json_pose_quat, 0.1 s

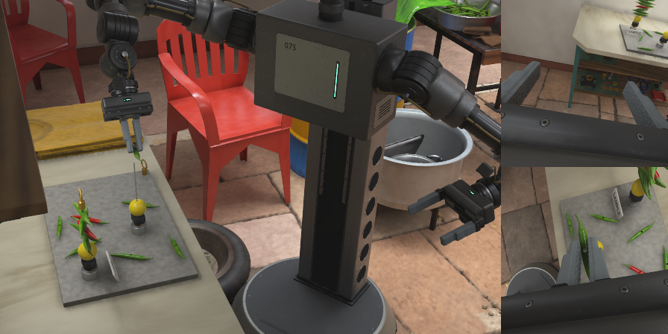R 583 -194 238, 36 53 -77, 83 -56 0, 11. L 396 459 197, 80 -52 -30, -55 -83 -5, 110. Camera 1588 829 1040, -70 -49 -52, -58 81 2
{"right": {"position": [0.583, -0.194, 0.238], "rotation": [0.160, -0.832, -0.439, -0.299], "gripper": 0.011}, "left": {"position": [0.396, 0.459, 0.197], "rotation": [0.153, 0.767, -0.245, 0.572], "gripper": 0.110}}

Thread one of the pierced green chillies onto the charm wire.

{"right": {"position": [0.595, -0.185, 0.236], "rotation": [0.160, -0.832, -0.439, -0.300], "gripper": 0.008}}
